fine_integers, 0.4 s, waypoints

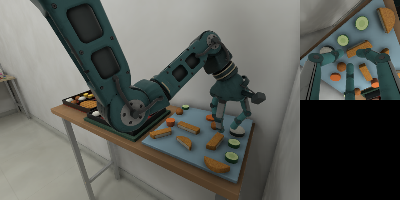R 430 -168 74, 0 1 -100, -42 91 1, 33, tips 0 -25 153, 21 12 153, -22 13 152. Base. Camera -25 -260 345, 71 60 -38, 61 -78 -9
43012,-16765,7429,6816,-30645,-108,3321,0,-2498,15263,2137,1234,15289,-2169,1252,15246,0,0,0

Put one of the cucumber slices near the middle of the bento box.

43099,-20031,5778,5840,-30853,42,3337,0,-2428,15249,2094,1222,15283,-2119,1237,15233,-8,0,-3
